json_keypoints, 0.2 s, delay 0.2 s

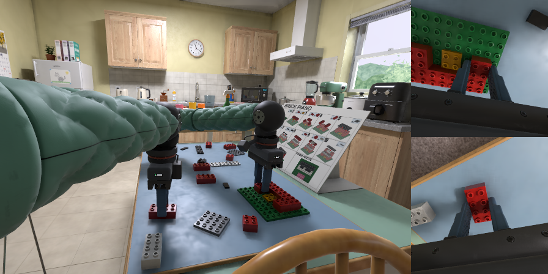R 614 67 33, 0 0 -100, -20 98 0, 31. L 871 222 38, 0 0 -100, -41 91 0, 31. Camera 761 -355 309, -11 97 -22, 99 12 3
{"right": {"points": [613.9, 66.8, 152.7, 618.9, 41.8, 32.7, 609.0, 91.3, 32.6]}, "left": {"points": [870.6, 222.0, 157.7, 860.6, 245.3, 37.8, 881.1, 199.2, 37.7]}}

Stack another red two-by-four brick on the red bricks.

{"right": {"points": [613.9, 66.8, 157.1, 618.0, 46.4, 37.2, 610.0, 86.6, 37.0]}, "left": {"points": [870.9, 221.3, 161.4, 857.2, 251.5, 41.5, 883.7, 191.7, 41.3]}}
